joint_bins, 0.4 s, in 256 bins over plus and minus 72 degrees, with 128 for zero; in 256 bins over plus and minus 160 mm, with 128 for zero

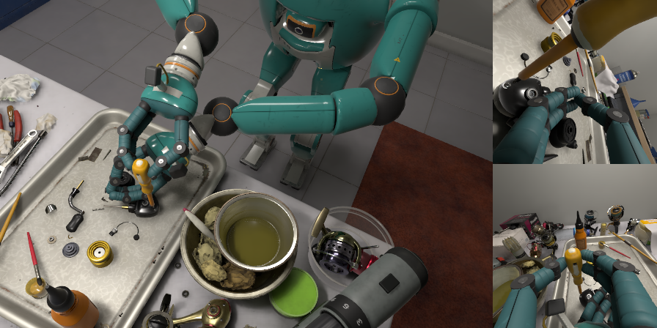R joints 151 48 -113 86 -137 45 11, 788 -27 900, 91 16 -39, 13 -99 -9, 17, tips 0 -18 145, 12 15 146, -12 16 146. L joints 117 34 -76 69 -155 34 35, 799 -98 782, 81 -46 -35, 1 -60 80, 0, tips 0 7 145, 12 -1 145, -12 -2 146. Torso joints 230. Camera 1026 223 1375, -55 -20 -81, -46 88 9

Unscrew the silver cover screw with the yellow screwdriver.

128 111 130 114 139 158 136 3 128 129 127 128 127 128 128 127 127 128 128 128 128 128 128 128 0 128 128 128 128 128 128 128 128 128 128
